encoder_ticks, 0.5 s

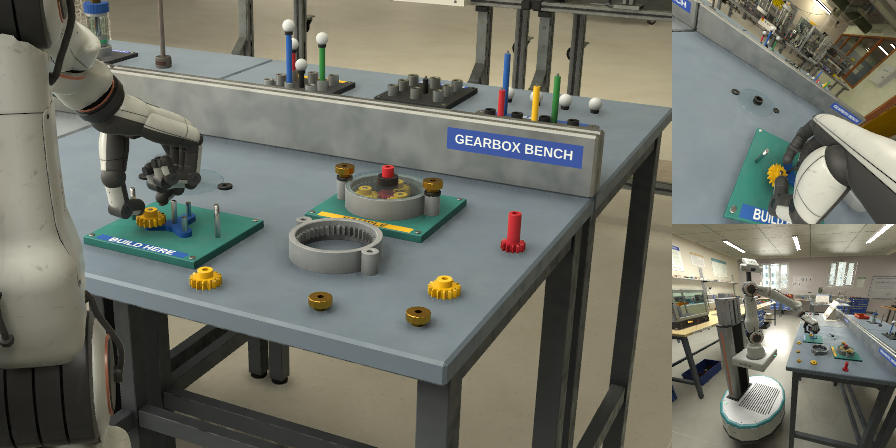R joints -44 -8 123 -57 52 62, 481 279 37, 7 1 -100, 99 -8 6, 11, tips 25 43 154, 25 90 157, 9 62 102, -14 58 88, -30 55 80. Torso joints 328. Base. Camera -458 -687 536, 76 53 -36, 57 -82 0
1543,1954,3445,1397,2639,2753,11,25,43,154,25,90,157,9,62,102,-14,58,88,-30,55,80,328,0,0,2048

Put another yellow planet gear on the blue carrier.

1522,1911,3423,1342,2832,2787,11,24,44,154,24,90,157,9,62,105,-14,57,94,-30,56,84,328,0,0,2048
